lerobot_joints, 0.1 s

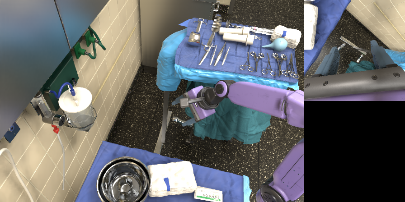R joints -6 1 -3 122 25 33 74, 493 98 1123, 46 28 -84, 88 -1 48, 70. Camera 96 442 1798, 56 -32 -77, -49 -87 0
{"j1.pos": -6.0, "j2.pos": 0.7, "j3.pos": -2.7, "j4.pos": 121.7, "j5.pos": 24.9, "j6.pos": 33.4, "j7.pos": 74.4, "grip.pos": 75}

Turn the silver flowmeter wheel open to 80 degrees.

{"j1.pos": -13.8, "j2.pos": 0.1, "j3.pos": 3.5, "j4.pos": 120.6, "j5.pos": 18.9, "j6.pos": 21.2, "j7.pos": 75.6, "grip.pos": 75}
